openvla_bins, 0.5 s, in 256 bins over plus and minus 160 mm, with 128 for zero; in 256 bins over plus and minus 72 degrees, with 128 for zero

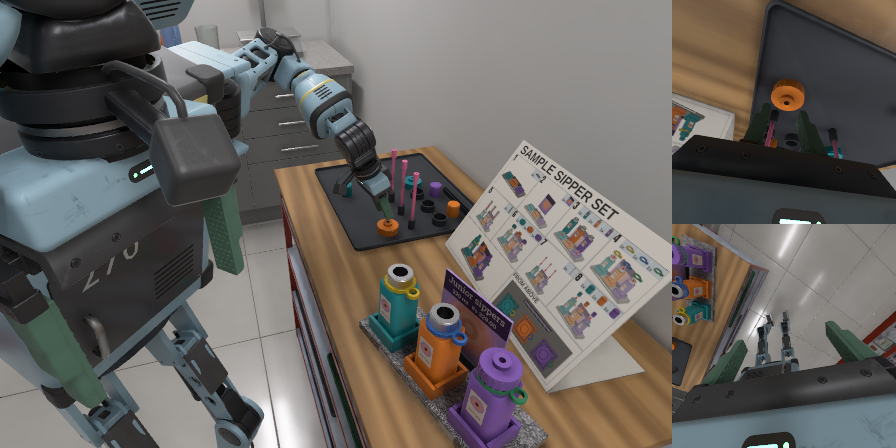R -109 55 274, 3 82 57, -48 51 -71, 110. L 121 -35 1066, 38 71 60, -36 -48 80, 38. Base. Camera 658, -2 -82 -57

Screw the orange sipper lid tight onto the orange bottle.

128 128 128 128 128 128 255 134 132 133 107 67 112 159 128 128 128
